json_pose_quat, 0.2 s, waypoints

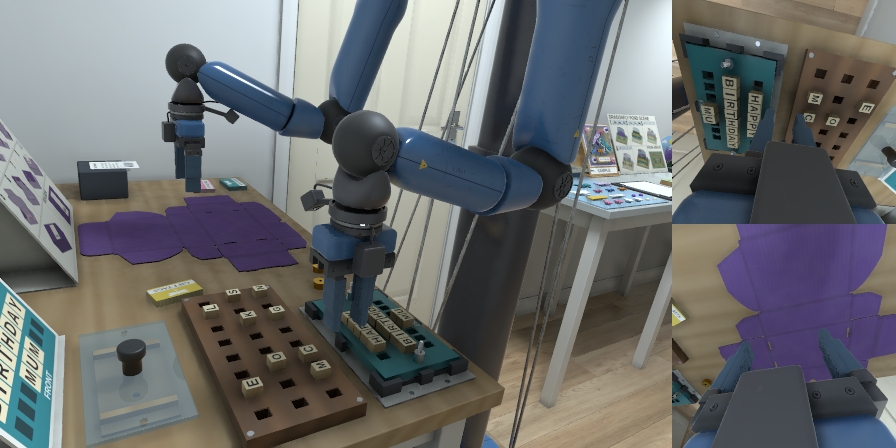R 476 -283 111, 0 0 -100, 0 -100 0, 94. L 379 225 59, 0 0 -100, 100 2 0, 29. Base. Camera 663 676 369, -47 -82 -33, -88 46 9
{"right": {"position": [0.476, -0.283, 0.111], "rotation": [0.000, -1.000, 0.000, -0.001], "gripper": 0.094}, "left": {"position": [0.379, 0.225, 0.059], "rotation": [0.001, 0.701, 0.713, -0.002], "gripper": 0.029}, "base": [0.000, 0.000, 0.000]}

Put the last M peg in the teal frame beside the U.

{"right": {"position": [0.475, -0.283, 0.111]}, "left": {"position": [0.413, 0.240, 0.056], "rotation": [0.002, 0.701, 0.713, 0.001]}}
